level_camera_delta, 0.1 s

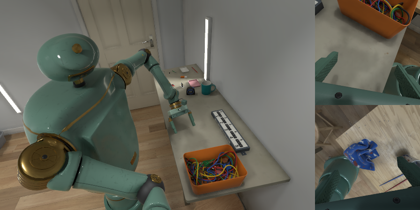R -62 632 22, 0 100 0, -24 0 -97, 110. L 58 717 732, 26 73 -63, -90 -4 -43, 110. Base. Camera 839, -8 59 80, 99 14 0

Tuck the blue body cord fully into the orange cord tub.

R500500500 L494509509499510495500 B500500500
